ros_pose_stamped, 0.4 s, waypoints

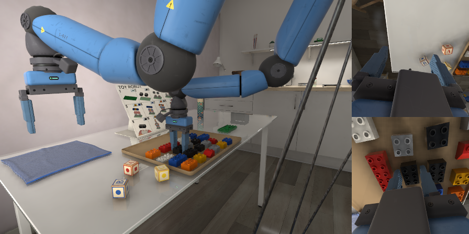R 477 -14 23, 0 0 -100, -99 -15 0, 41. L 508 373 182, 0 0 -100, 0 -100 0, 94. Base. Camera -17 484 276, 70 -69 -19, -70 -71 -3
right_pose: {position: {x: 0.4773, y: -0.0137, z: 0.0231}, orientation: {x: 0.758, y: -0.652, z: 0.000, w: 0.000}}
right_gripper: {position: 0.0412}
left_pose: {position: {x: 0.5084, y: 0.3728, z: 0.1824}, orientation: {x: 1.000, y: 0.000, z: 0.000, w: 0.000}}
left_gripper: {position: 0.0940}
base: {forward: 0.0000, left: 0.0000, turn_left: 0.000}

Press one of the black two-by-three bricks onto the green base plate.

right_pose: {position: {x: 0.4773, y: -0.0137, z: 0.0233}, orientation: {x: 0.758, y: -0.652, z: 0.001, w: 0.000}}
right_gripper: {position: 0.0012}
left_pose: {position: {x: 0.5083, y: 0.3728, z: 0.1825}, orientation: {x: 1.000, y: 0.000, z: 0.000, w: 0.000}}
